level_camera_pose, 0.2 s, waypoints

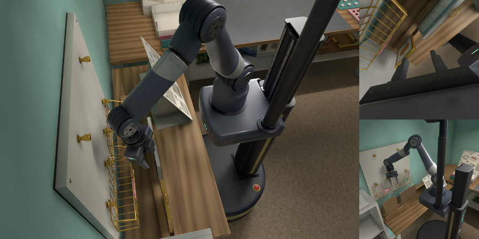R -107 809 420, 20 98 3, 28 -9 96, 55. Base. Camera 1136, 0 81 58, 100 0 0
R473702355520598503528491596055 B500500500

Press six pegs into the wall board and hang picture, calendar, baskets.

R476707348523597504513493599055 B501500500
